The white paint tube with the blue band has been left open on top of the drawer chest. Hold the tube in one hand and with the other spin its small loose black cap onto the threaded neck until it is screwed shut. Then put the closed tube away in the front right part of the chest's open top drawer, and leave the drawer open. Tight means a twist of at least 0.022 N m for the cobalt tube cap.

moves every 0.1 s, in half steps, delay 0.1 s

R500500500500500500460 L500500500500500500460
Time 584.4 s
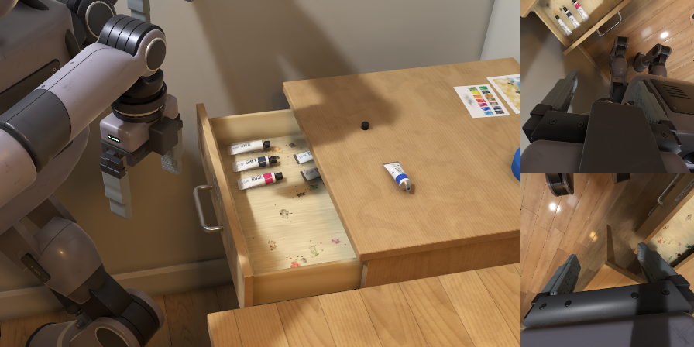C540 R466665433501600500554500584094e425620374 L467634497500600499446499416094e447596565

R504500504504504501460 L507504498500492500460
R509500511513510504460 L518508498499482501460
R516502518520514505500 L532514494497472503460
R524504524526518505500 L545520492497466503488
R528504529529520504460 L555524491497462503500e532502489
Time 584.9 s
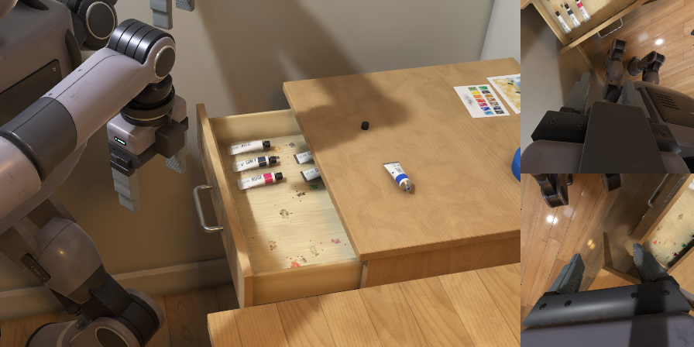C540 R469665436498599513562491578054e426624373 L474637496499600498462498407054e448595563

R528502529527520506481 L556524489497462503500e536504490
R528502529527520506500 L556526492497462503500e529498486
R528502529527520506500 L555524491499462501500e532502489
R528502529529520504500 L555524491499462501500e535506489
R531500528529520504500 L556526489497462503500
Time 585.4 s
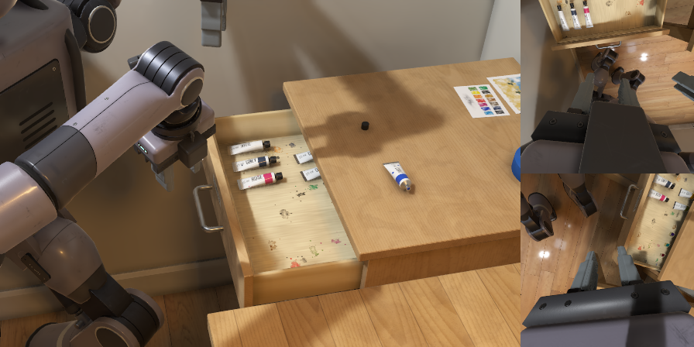C540 R477666445498591541577475559035e428631373 L490644494496600495501495400042e458596560

R531500528527520506500 L555524491497462503500
R531500528527520506500 L555524491497462503500
R531500528529522504500 L556524492497462503500e535510486
R529500527529522504500 L558524490497462503500e536512487
R531500526527520506500 L556526489497462503500
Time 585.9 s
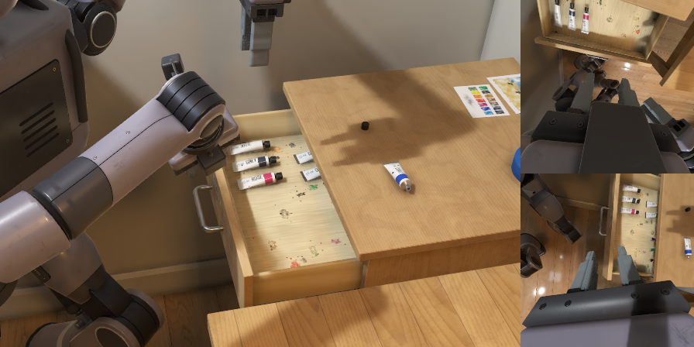C540 R485666452503580561587468537035e429639373 L504650492495600492533494406042e465596555

R531498526527520506500 L556526489499462501500
R532498527527520506500 L556524489499462501500e529506480
R532498527529520504500 L556524492497462503500e535516486
R532498527529520504500 L556524492497462503500e532512483
R531498526527520506500 L556524489497462503500e526504475
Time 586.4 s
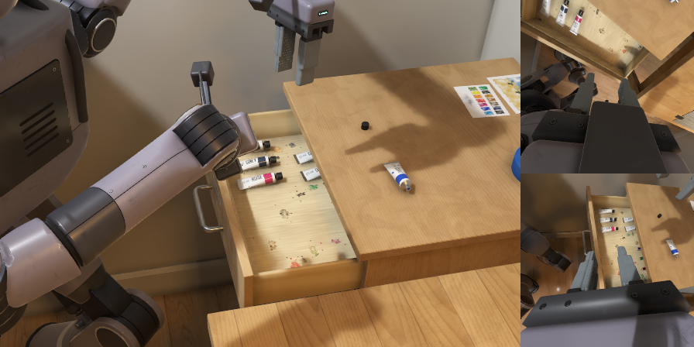C540 R493666459512562577593466512035e430648374 L519657489496599489564494423042e474598549

R531498526527520506500 L556524489497462503500e526504472
R532498524527522506500 L556526492497462503500e532516477
R534498523529522504500 L556526489497462503500e533520479
R534498523529520504500 L558526490497462503500
R534498523527520506500 L558524490499462501500e530516473
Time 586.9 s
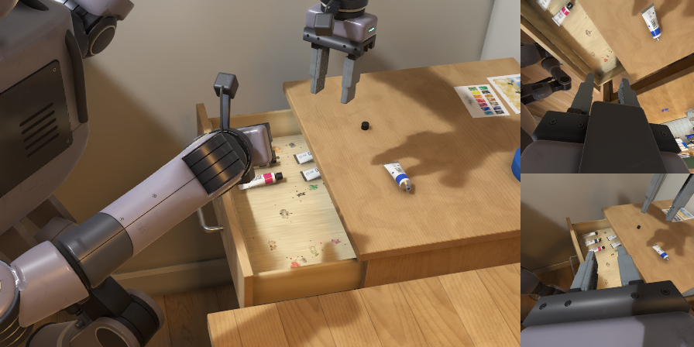C540 R503665466526540588595473484035e431657376 L536664486498599485588495454042e482601542

R531498523526520505500 L556524492499462501500e532524477
R531498523526520505500 L556524492497462503500
R532498521529520504500 L558526490497462503500
R535496521529520504500 L556524489497462503500e531526472
R535498521527522506500 L558526490497462503500e533532473
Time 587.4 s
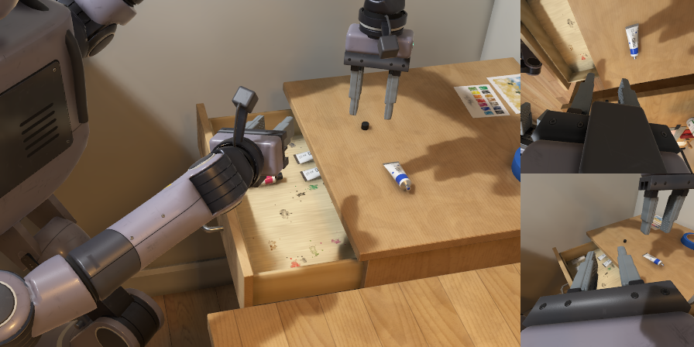C540 R512664472542519589591484461035e431666381 L551671484500598483599498487042e490607534

R532498518527522506500 L555526493497460503500e526526469
R528498517527520506500 L549522491499462501500
R525498512526518505500 L541516494499464501500
R519496509523516505500 L531514496499470501500
R512498505516512504500 L518508498499480501500
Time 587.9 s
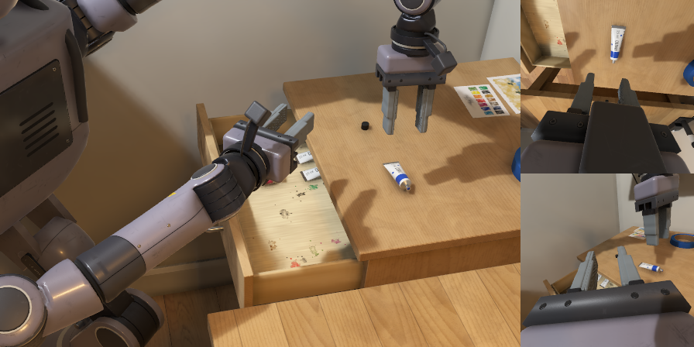C540 R518664475555502584584498445035e430674386 L561675483503598482598500517042e496613525

L507502498
L501500499499498499500
hold
hold
R500506500 L500504500
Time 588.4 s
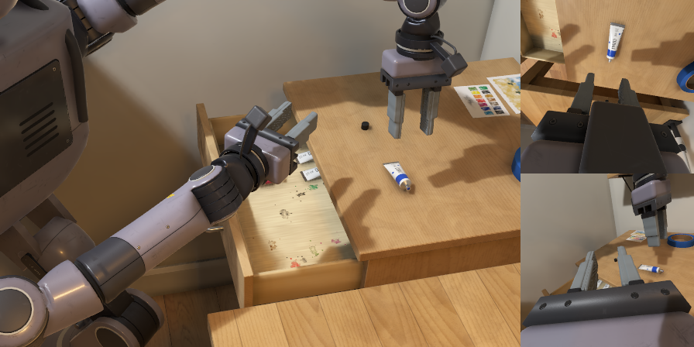C540 R518664476556500583583500444035e430674387 L562676482504598481598500521042e496613525

R500520500e500518500 L500518500e500518500
R500536500e500536500 L499536501e500538500
R501548499e500548500 L500550503e500548500
R501550499e499550501 L500550500e501548499
R500550500e499550501 L501550499e501548499
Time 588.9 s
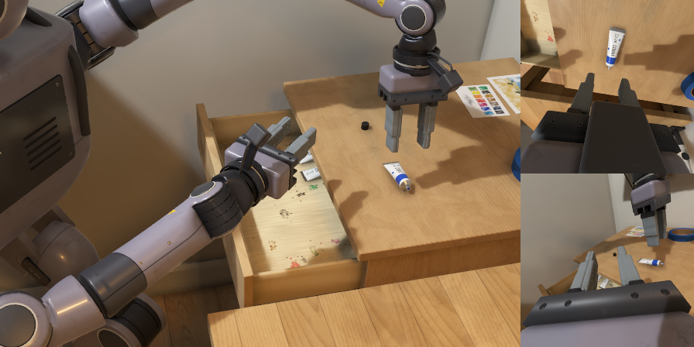C540 R519675475556501583583500444035e430684387 L562687482504598481598500521042e496622525

R500542500e501542499 L500542500e501546499
R500526500e503528497 L500526500e499534499
Le499514499
hold
hold
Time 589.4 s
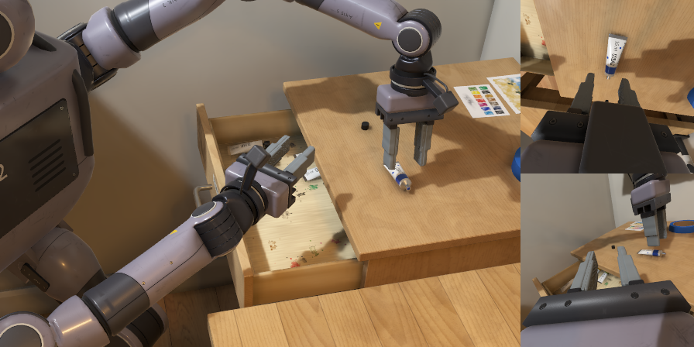C540 R519679475556500583583500444035e430690387 L563691482504598481598500521042e496629525

hold
hold
L503516506500500500494
L505534510
L505544510501500501500
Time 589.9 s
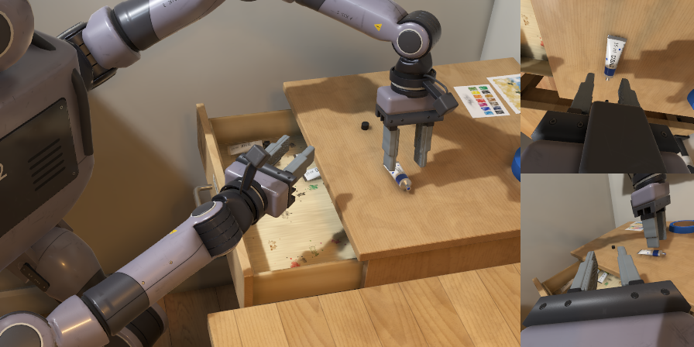C540 R519680475556500583583500444035e430690387 L563695483504598481598500521042e497630525

L502542504
L501534501500500500495
L500524500
L500512500
hold
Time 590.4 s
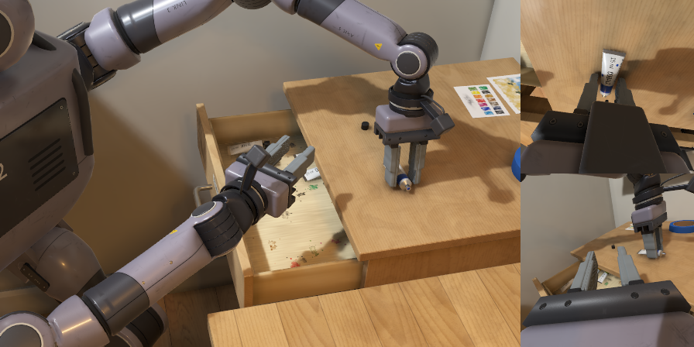C540 R519680475556500583583500444035e430690387 L563703484504598481598500521031e498633525

hold
L500500500500500500494
hold
L500500500500500500494
hold
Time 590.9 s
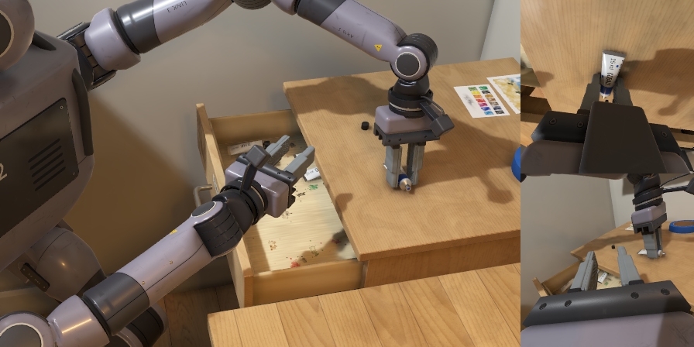C540 R519680475556500583583500444035e430690387 L563703484504598481598500521023e498633525

hold
hold
L499486499500500500494
R501498501504502504500 L496468499500498500500
R501498501520502526500 L489448498501488501500
R500500500535500551500 L480438498504478504500e483470509
